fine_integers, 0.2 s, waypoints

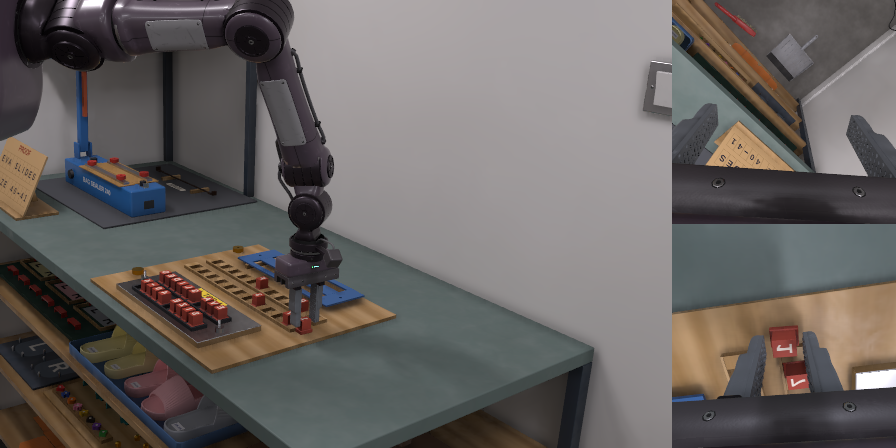R 167 -596 39, -1 0 -100, -69 73 1, 31. L 443 319 364, 0 0 -100, 0 100 0, 110. Base. Camera -1256 -801 683, 95 10 -31, 13 -99 5
16653,-59628,3890,11570,-29159,-65,3080,44270,31864,36436,-13,-31405,-31,11000,0,0,0

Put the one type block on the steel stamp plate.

16652,-59620,3584,11565,-29166,-44,3080,44268,31863,36433,-14,-31417,-15,11000,-4,6,-2
